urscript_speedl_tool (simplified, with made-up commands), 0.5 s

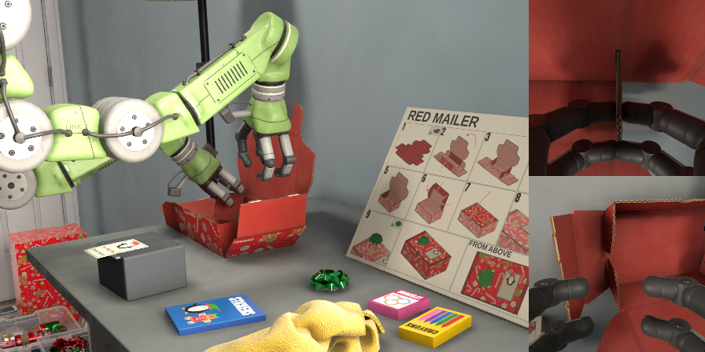R -15 250 1325, -11 96 26, -43 -28 86, 40, tips 18 -28 131, 18 28 131, -18 27 130, -18 -27 131. L -82 352 1571, 61 73 31, -45 0 90, 0, tips 19 9 129, 18 -6 130, -18 -6 130, -18 6 130. Base. Camera 1169, -1 19 98, 100 5 0

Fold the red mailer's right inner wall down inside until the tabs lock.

right: speedl(in_tool([-0.002, -0.184, 0.051, -0.75, 0.01, 0.01]), a=5)
right: rq_move(173)
right: set_thumb([0.000, 0.000, 0.000])
right: set_index([0.000, 0.000, 0.000])
right: set_middle([0.000, 0.000, 0.000])
right: set_ring([0.000, 0.000, 0.000])
left: speedl(in_tool([0.000, -0.001, 0.000, 0.00, 0.00, 0.00]), a=5)
left: rq_move(255)
left: set_thumb([0.000, 0.000, 0.000])
left: set_index([0.000, 0.000, 0.000])
left: set_middle([0.000, 0.000, 0.000])
left: set_ring([0.000, 0.000, 0.000])
set_base([0.000, 0.000, 0.000])
